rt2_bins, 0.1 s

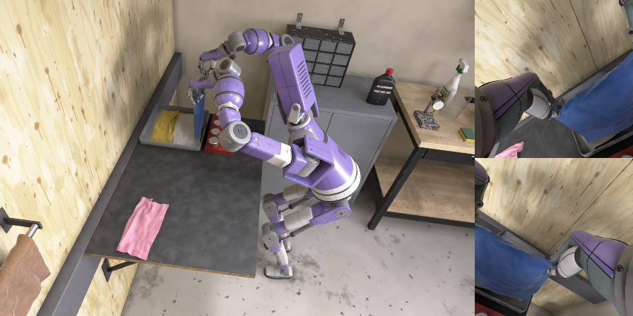R 550 -238 1170, 18 -1 -98, 98 -3 18, 0, tips 15 38 125, 23 49 125, 4 48 126, -12 47 122. L 559 -40 1157, 19 0 -98, -98 3 -19, 0, tips 14 -38 125, 22 -49 125, 4 -51 126, -12 -47 122. Base. Camera 358 1168 1980, -1 -73 -69, -99 -8 9

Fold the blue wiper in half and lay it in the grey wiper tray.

0 126 128 127 128 128 128 254 128 128 128 128 128 128 128 128 128 128 128 128 127 128 127 128 128 128 255 128 128 128 128 128 128 128 128 128 128 128 128 128 128 128
